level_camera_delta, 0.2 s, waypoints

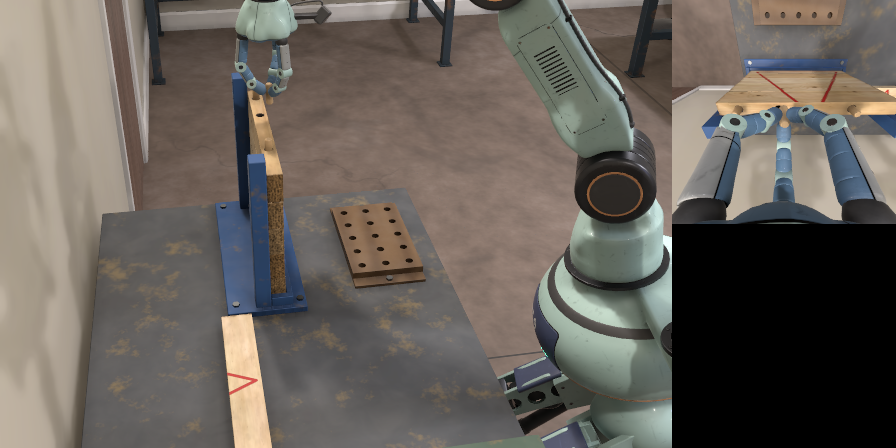R -103 569 1251, 0 100 0, -34 0 -94, 6, tips 0 -11 146, 10 6 146, -10 5 145. Base. Camera 876, 1 56 83, 100 -1 0

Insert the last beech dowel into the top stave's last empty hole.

R484504504500500501494t500510495i485492491m514492491 B500500500
